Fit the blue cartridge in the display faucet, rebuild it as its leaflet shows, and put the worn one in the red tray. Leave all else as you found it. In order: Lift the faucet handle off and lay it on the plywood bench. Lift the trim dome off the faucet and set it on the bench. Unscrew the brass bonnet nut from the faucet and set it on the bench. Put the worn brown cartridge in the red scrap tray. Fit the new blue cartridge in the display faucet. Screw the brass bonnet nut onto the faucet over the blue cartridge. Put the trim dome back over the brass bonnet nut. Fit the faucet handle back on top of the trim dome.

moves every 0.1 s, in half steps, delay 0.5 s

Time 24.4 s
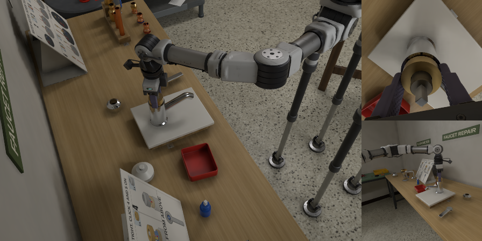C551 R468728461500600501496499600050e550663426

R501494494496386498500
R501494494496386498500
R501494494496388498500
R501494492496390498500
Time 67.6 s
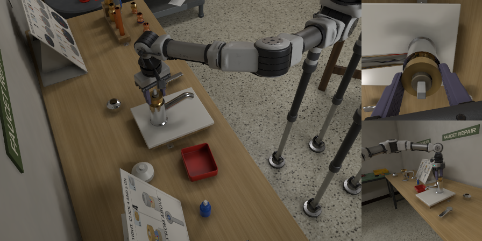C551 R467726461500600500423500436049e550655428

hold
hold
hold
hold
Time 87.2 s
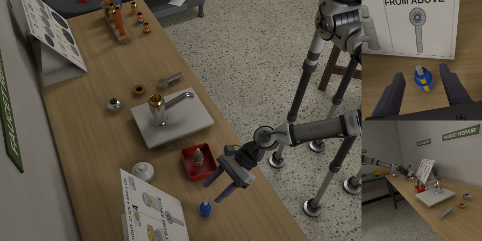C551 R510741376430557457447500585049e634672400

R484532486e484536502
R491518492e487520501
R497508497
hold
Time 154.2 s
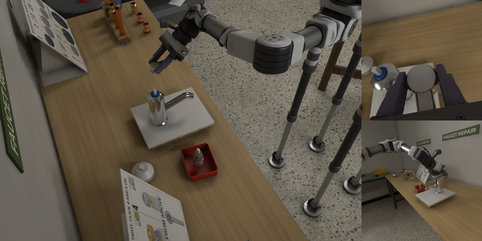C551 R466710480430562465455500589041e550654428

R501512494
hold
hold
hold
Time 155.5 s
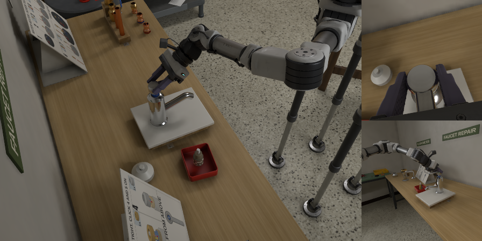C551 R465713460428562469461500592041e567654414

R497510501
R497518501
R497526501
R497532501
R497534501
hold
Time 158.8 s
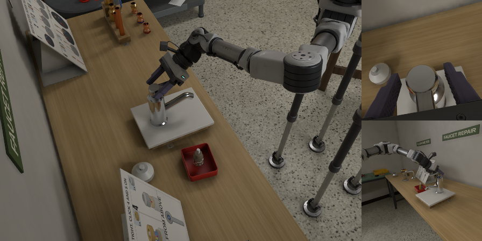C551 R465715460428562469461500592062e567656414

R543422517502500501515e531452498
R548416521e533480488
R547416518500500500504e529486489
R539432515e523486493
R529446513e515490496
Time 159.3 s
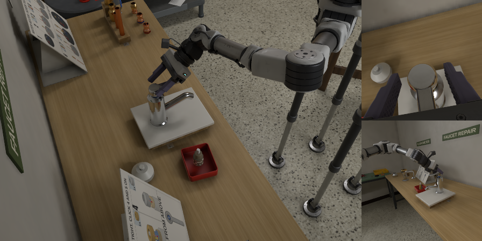C551 R468710461428562469461500592062e570651414

R516472507e506504496
hold
hold
hold
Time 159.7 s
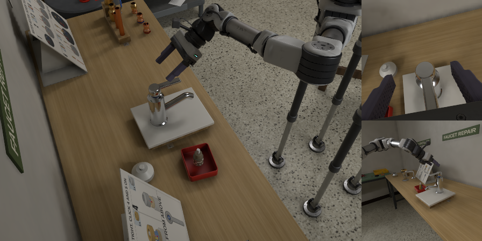C551 R477696465428562470461500592080e575647412

hold
hold
hold
hold
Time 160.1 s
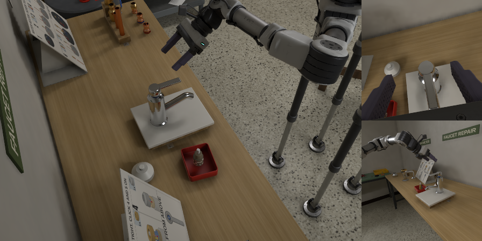C551 R481689466428562469461500592080e577646411

hold
hold
hold
hold
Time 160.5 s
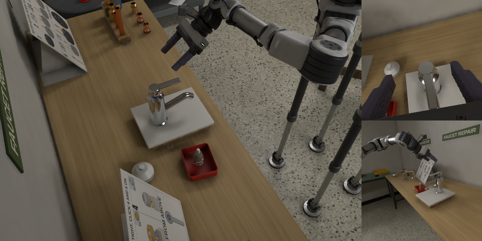C551 R481689466428562469461500592080e577646411

hold
hold
hold
hold
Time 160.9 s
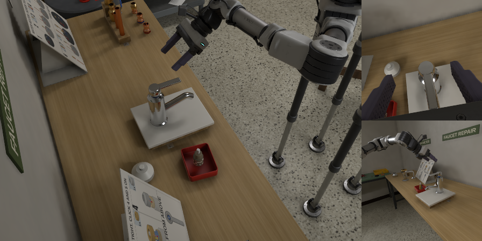C551 R481689466428562469461500592080e577646411

done
